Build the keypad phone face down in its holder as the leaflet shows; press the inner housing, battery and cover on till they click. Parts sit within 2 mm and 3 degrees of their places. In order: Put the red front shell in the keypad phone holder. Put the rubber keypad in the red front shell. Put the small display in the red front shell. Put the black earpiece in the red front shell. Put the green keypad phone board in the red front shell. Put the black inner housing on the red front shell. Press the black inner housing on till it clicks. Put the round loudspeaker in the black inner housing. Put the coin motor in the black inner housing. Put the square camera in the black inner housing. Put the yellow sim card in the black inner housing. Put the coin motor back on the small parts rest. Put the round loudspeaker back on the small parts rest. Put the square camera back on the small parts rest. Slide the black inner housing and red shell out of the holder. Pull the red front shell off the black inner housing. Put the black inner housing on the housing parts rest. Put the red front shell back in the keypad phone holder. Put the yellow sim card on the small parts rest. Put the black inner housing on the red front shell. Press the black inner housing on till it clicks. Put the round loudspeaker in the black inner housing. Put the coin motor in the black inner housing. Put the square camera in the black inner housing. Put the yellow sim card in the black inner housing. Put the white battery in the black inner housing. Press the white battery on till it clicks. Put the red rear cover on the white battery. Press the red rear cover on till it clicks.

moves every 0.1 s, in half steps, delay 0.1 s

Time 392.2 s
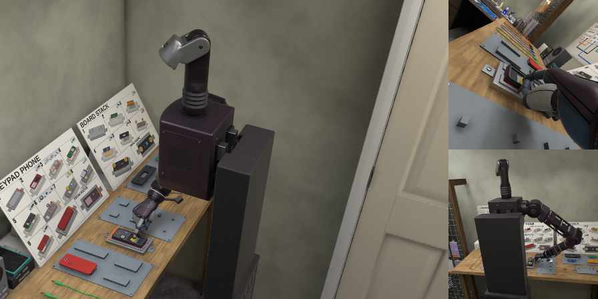C532 R454803591485596477447472420000t528565579i524593602m504534554r492532549l482531546e514722641

hold
R496500499500492500500
R493500499500484500500
R493500499501480499500
R493500499501480499500
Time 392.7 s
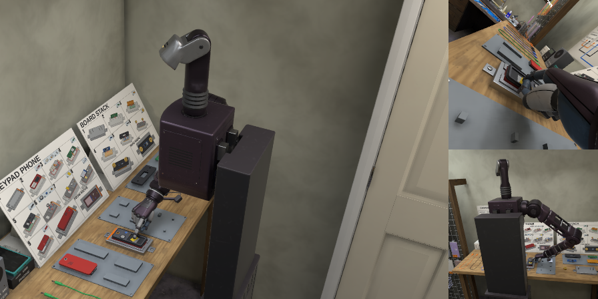C532 R453803591487596476453472416000t528565579i524593602m504534554r492532549l482531546e511722641

R494500497500482500500
R494500497500484500500i500499500
R496500499500490500500
hold
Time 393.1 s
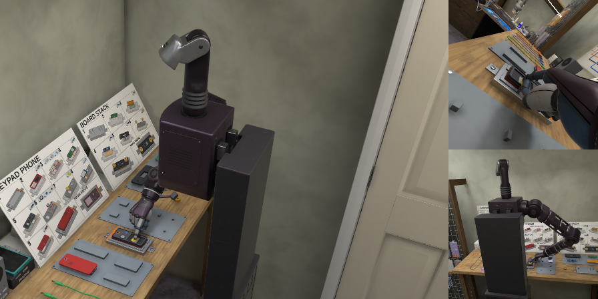C532 R452803591490596474464472411000t528565579i524592602m504534554r492532549l482531546e508723641

hold
hold
hold
hold
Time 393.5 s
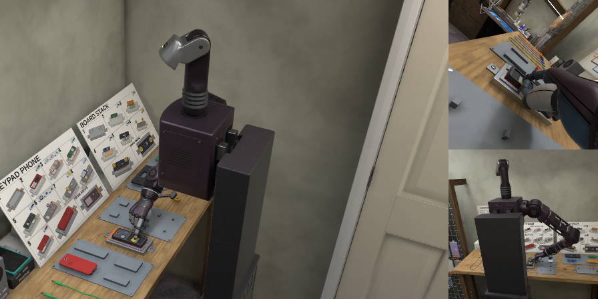C532 R452803591490596474465472411000t528565579i524592602m504534554r492532549l482531546e508723641

R496500499500488500500
R492500497500478500500
R489500497501474499500
R489500497501472499500
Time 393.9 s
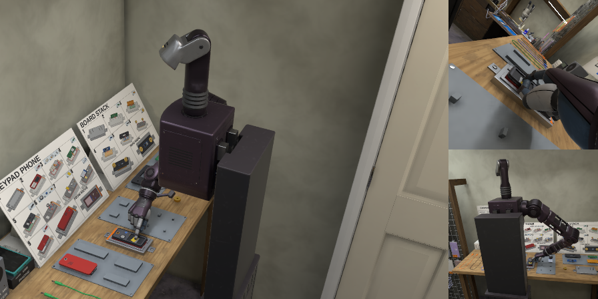C532 R452803591492596473472472408000t528565579i524592602m504534554r492532549l482531546e505724640

R489500497500472500500
R490500496500476500500
R494500497500486500500
hold
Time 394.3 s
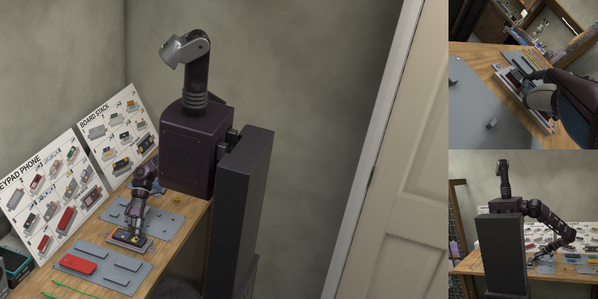C532 R449803590497596472491472404000t528565579i524592602m504534554r492532549l482531546e498725639

hold
R500494497
R500490497503502500500
R500488497503514500500
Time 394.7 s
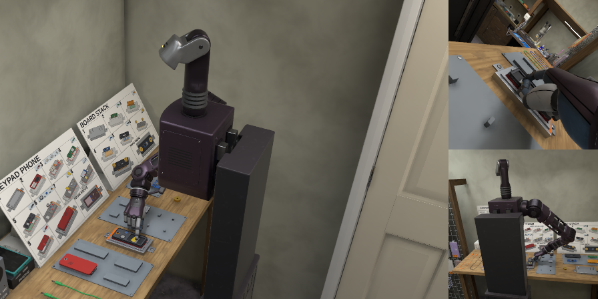C532 R449802590498596472492472404000t528565579i524592602m504534554r492532549l482531546e498725640

R500488497504528499500
R500490497504534496500e528482517
R501490499504536496500e525482517
R500490497504538499500e525482514
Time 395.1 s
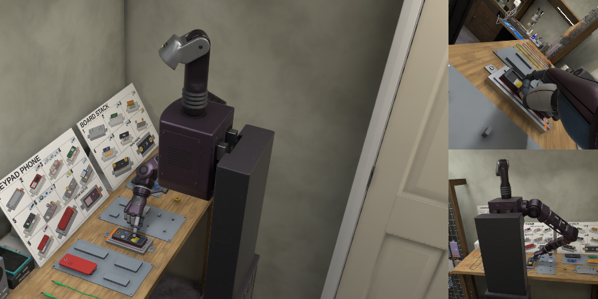C532 R449800590495597476476475406000t528565579i524592602m504534554r492532549l482531546e502722642

R501492493504538499500
R501492493504538496500
R501492493504536496500
R500492492504532496500e504486510
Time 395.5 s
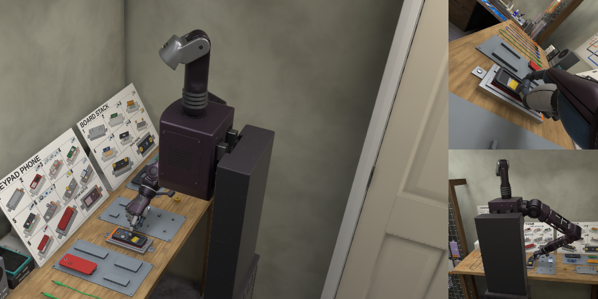C532 R450798590491598482447480418000t528565579i524592602m504534554r492532549l482531546e506717646

R500492489501530496500e523502497
R502494487500530497500
R502494487501534496500
R501494490503536494500
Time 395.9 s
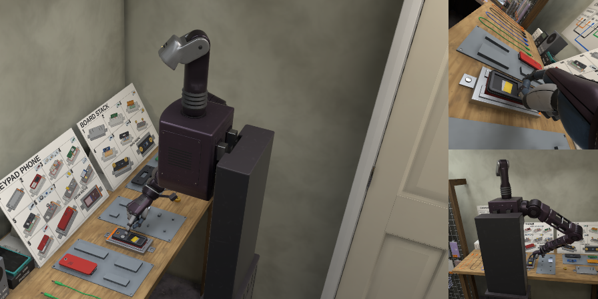C532 R450797588490598485429482432000t528565579i524592602m504534554r492532549l482531546e516721641

R500496492503538494500
R499498493503538494500
R500498492503538494500
R500496492503538494500
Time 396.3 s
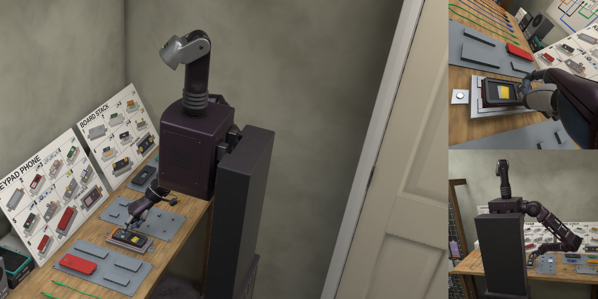C532 R450796586491599488414486451000t528565579i524592602m504534554r492532549l482531546e526728632

R499496490503538494500
R500498489501538496500
R500498489500538494500
R500498489500538494500
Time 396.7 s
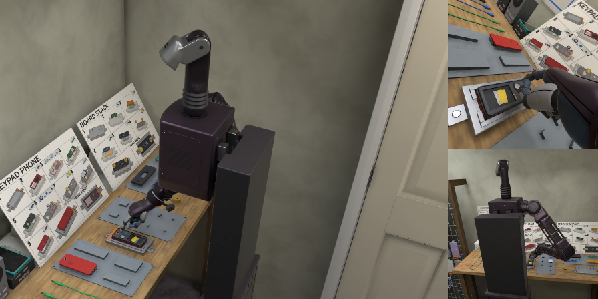C532 R450795585491599492403490477000t528565579i524592602m504534554r492532549l482531546e536734615

R497498489500538494500
R497496489500538494500
R499496487499536493500
R500498489497536494500
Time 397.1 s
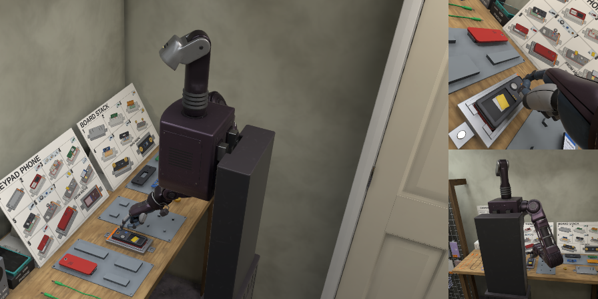C532 R451794583494600493401495509000t528565579i524592602m504534554r492532549l482531546e541739591

R499498490497538494500e501504432
R497498491499532496500e495502458
R497498494500516497500e497502480
hold
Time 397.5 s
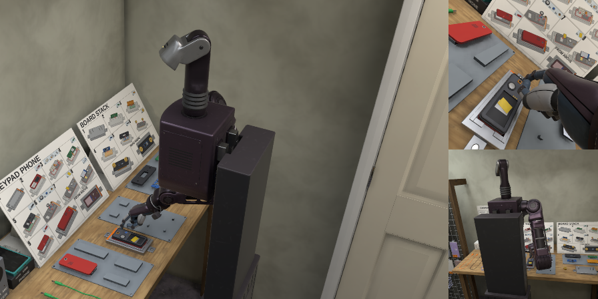C532 R451794581496600492405498532000t528565579i524592602m504534554r492532549l482531546e541740581

R499500499
hold
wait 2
R496502499
hold
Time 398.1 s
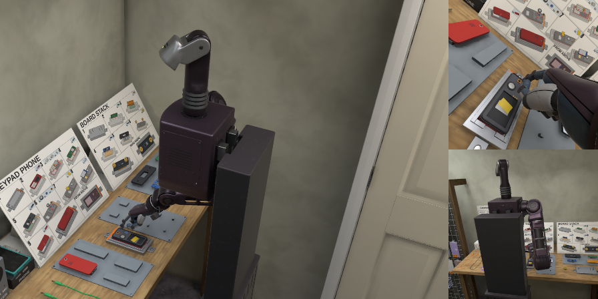C532 R451794581496600492406499533000t528565579i524592602m504534554r492532549l482531546e541740581

hold
R497500497
hold
hold
Rt500497504i499500500
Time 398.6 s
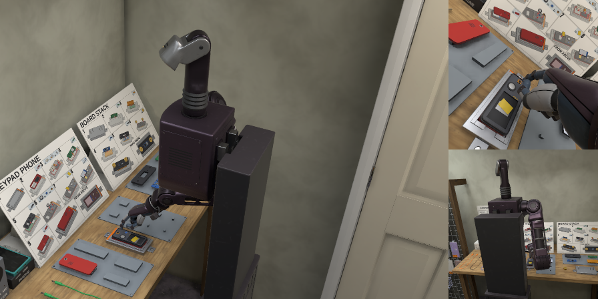C532 R451794581496600492405499533000t528565579i524592602m504534554r492532549l482531546e541740581

Rt498480519i496499501m501501502r500500501
Rt493456526i492498501m501501504l500501501
Rt488438520i492497502m501501506r500501504l501501502
Rt487445506i493498501
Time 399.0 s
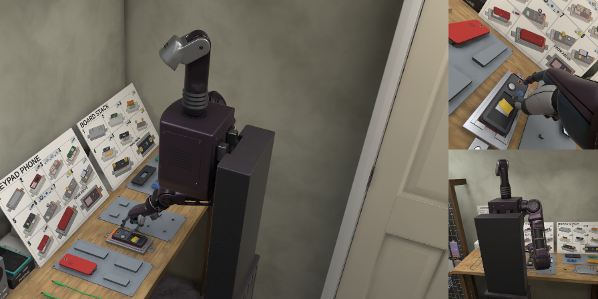C532 R450794581496600492405499533025t522525606i517591603m505535558r492532551l482532547e541740581

Rt491465498m500502504
Rt495484496l500500501
Rr500500501l500500501
hold
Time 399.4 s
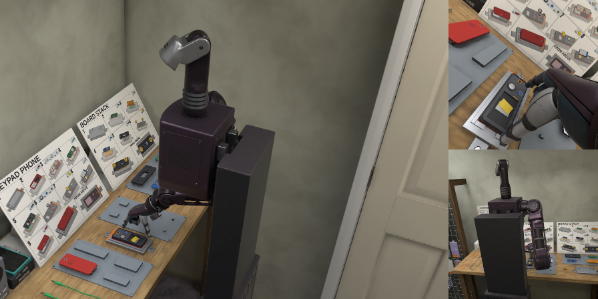C532 R451794581496600492405499533059t513491604i513589604m505536562r492533553l482532548e541740581

R510502493503496500500t500499500r500501501l501500501e508494514
R523504486506490497500e518488521
R533506482507484496500r500501501
R534506480507484496500l500501501
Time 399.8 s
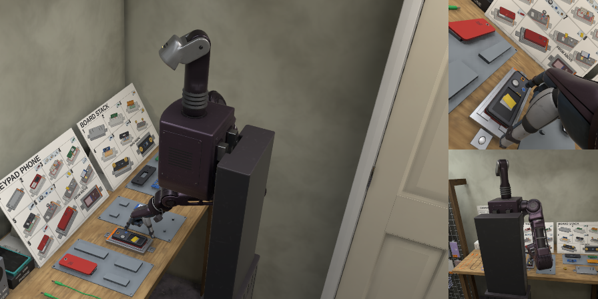C532 R454794580497600495404499528061t512489603i513589604m505536562r492533554l482532549e543739583

R530506482507486496500r500500501
R524508485506486497500
R516512490504490499500
R506514497
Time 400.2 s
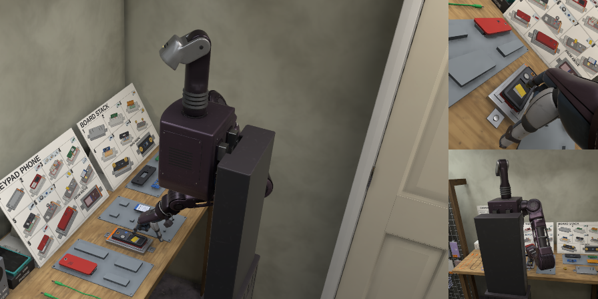C532 R461797576500600500401500517061t512489603i513589604m505536562r492533555l482533550e548736585

R500512497
R497510497
hold
hold
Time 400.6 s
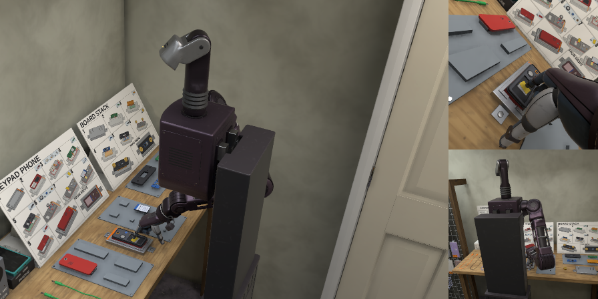C532 R461798576500600500401500517061t512489603i513589604m505536562r492533555l482533550e547736584

hold
hold
hold
R499500501
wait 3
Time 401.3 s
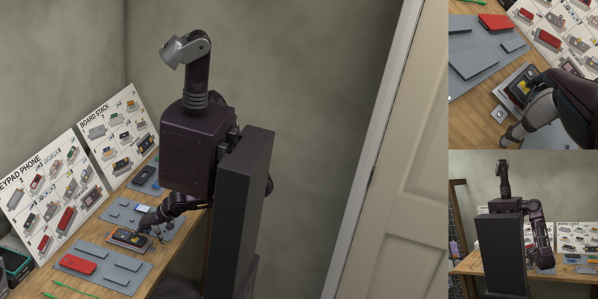C532 R461798577500600500401500517061t512489603i513589604m505536562r492533555l482533550e548736585

hold
R497502497
hold
hold
hold
